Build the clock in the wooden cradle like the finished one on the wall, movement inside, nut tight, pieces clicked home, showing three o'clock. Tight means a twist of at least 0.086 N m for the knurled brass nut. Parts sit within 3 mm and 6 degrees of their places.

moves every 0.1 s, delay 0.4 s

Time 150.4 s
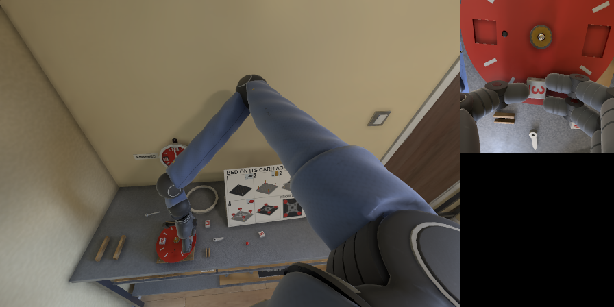C539 R455697337500600500491500600017t500479659i515518661m485518661e520549397

Rt500493500i500508500m500508500
hold
Rt500498499i500504499m500504499
hold
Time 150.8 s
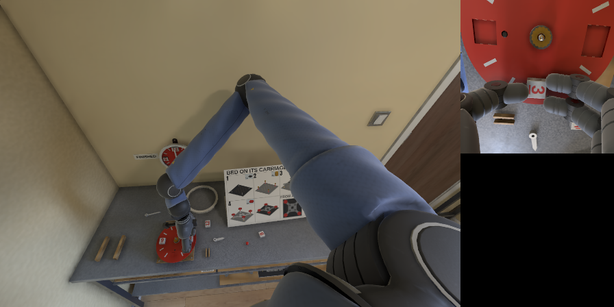C539 R455697337500600500491500600019t500478659i515519661m485519661e520549397

Rt500500499
R500496498
R503493499501502501500
R512489500502509502500t500500501
R525487501503517504500
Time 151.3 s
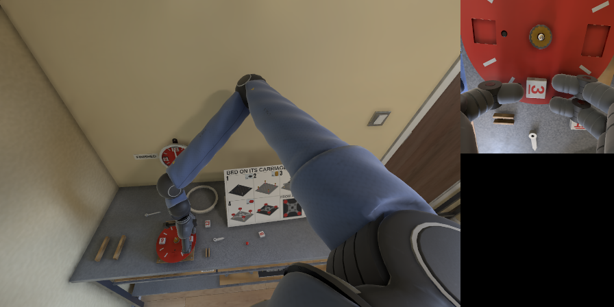C539 R455697337500600500491500600031t500472658i515526660m485526660e520549397

R542490503507526509500
R556494504510533514500e566510508
R563496504509537514500e572514503
R564496504506537511500e568512500
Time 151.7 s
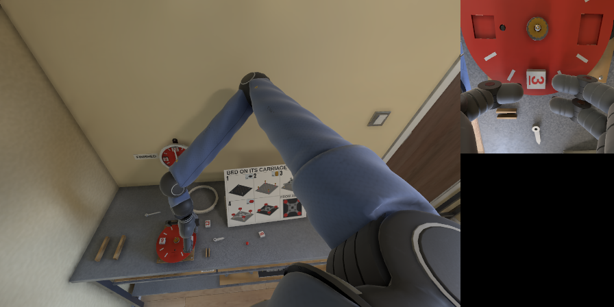C539 R458694338498600502500498600032t500472658i515526660m485526660e523548398

R564496504499534503500e567502496
R562495505491530496500e572490492
R561496506486527493500e580485487
R560497506485523492500e582486481
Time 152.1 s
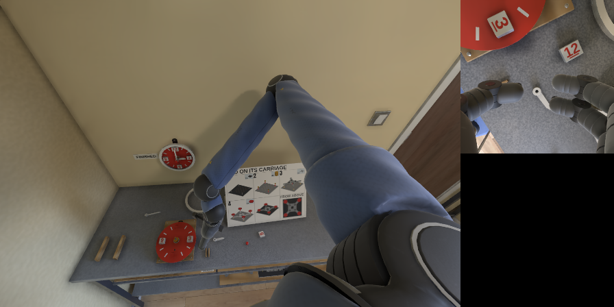C539 R481691340485597517548492587032t500472659i515526660m485526660e547550400

R558497506489518494500e581492476
R555498505493514496500e579496471
R550498504496512498500e572499469
R543498504499511499500
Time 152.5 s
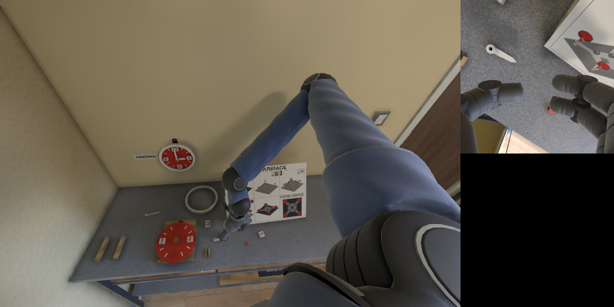C539 R508690343495599509580499560032t500472659i515526660m485526660e578548398

R531498503500509499500
R519499501500506499500e534509480
R508498501
hold
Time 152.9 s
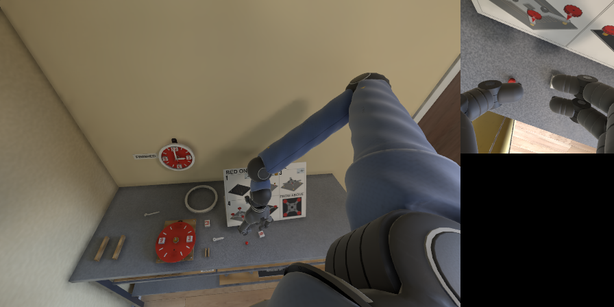C539 R530689345499600500591500542032t500472659i515526660m485526660e610546386

hold
hold
R501505498500501500500e509510495
R502514498500503500500
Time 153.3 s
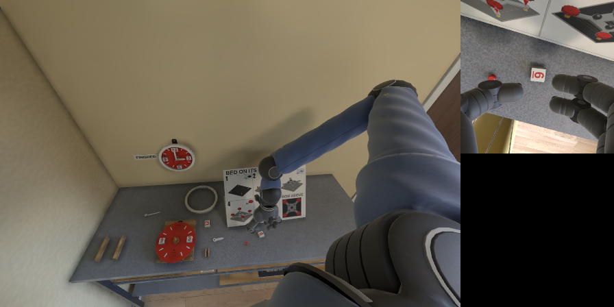C539 R538690347500600500594500535032t500472659i515526660m485526660e625548378

R502523498500503500500e507522496
R501527498500502500500
R501524498e504521496
R500518498501501500500e508521494
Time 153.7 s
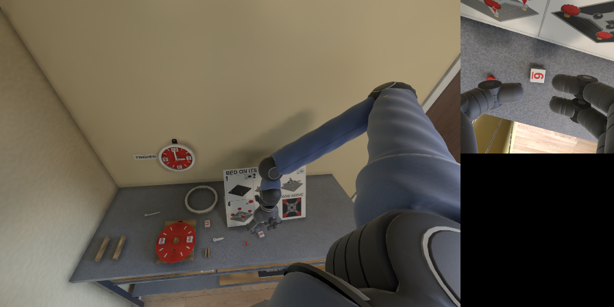C539 R538692347500600500594500534032t500472659i515526660m485526660e626550378

R500511498e511517493
R500505498e510511493
hold
R499499499
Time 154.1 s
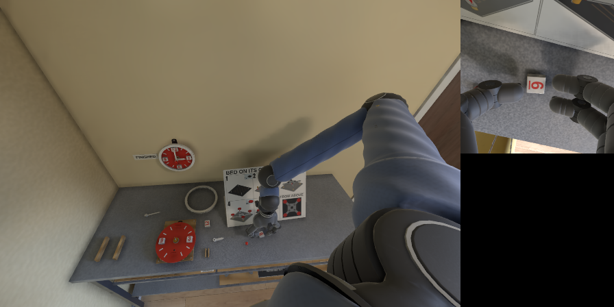C539 R539702346501600500595499531032t500472659i515526660m485526660e625558378

hold
hold
Rt500504500i500496500m500496500
Rt500505500i500495500m500495500
